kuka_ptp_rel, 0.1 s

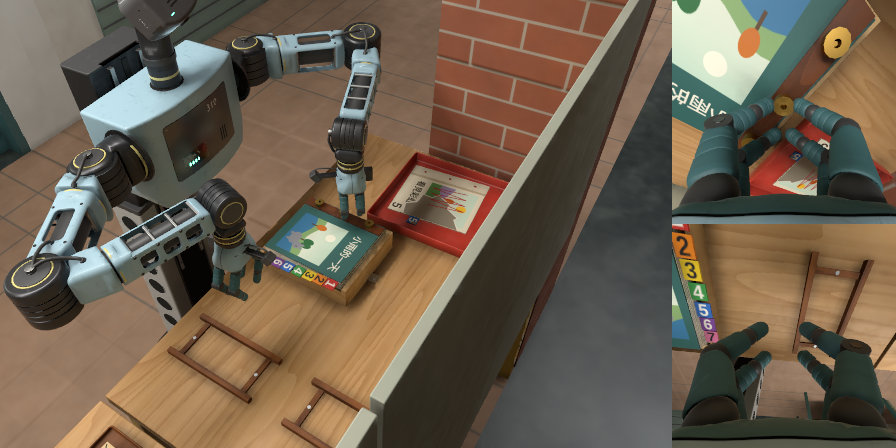R joints 95 66 -89 136 -85 92 -24, 341 -200 150, 0 0 -100, 8 -100 0, 31, tips 19 -24 131, 19 23 131, -19 24 131, -19 -23 131. L joints 91 47 -97 118 -92 84 -164, 401 136 93, -1 0 -100, -57 82 0, 17, tips 19 16 130, 19 -17 130, -19 -10 128, -19 9 128. Torso joints 679. Base. Camera 901 -709 1048, -38 59 -71, 86 50 -5

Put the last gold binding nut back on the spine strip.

R: GRIP(31.0)
L: PTP_REL {A1 -0.02, A2 0.21, A3 0.08, A4 0.13, A5 0.03, A6 0.08, A7 2.45}
L: GRIP(16.8)
L: SET_thumb({thumb_x 0.0, thumb_y 2.1, thumb_z 0.0})
L: SET_index({index_x 0.0, index_y -3.1, index_z 0.0})
L: SET_ring({ring_x 0.0, ring_y 1.1, ring_z 0.0})
